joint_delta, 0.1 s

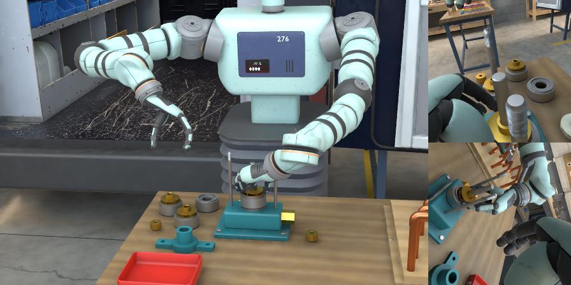R joints 64 68 -52 103 110 -60 -25, 528 -184 212, 35 -2 -94, 18 98 5, 70, tips 12 -2 104, 18 81 105, 3 80 105. L joints 72 14 -45 33 139 -106 -11, 507 -2 100, -58 -11 -81, -18 98 0, 29, tips 12 -10 104, 13 -66 105, 5 -38 52. Torso joints 301. Base. Camera 1831 192 673, -93 -19 -32, -19 98 -4

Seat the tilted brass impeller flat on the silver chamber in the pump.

R498505476534406536640499t500500500i500500500m500500500 L499508501519502499514504t500504500i500496500m500500502 B500500500
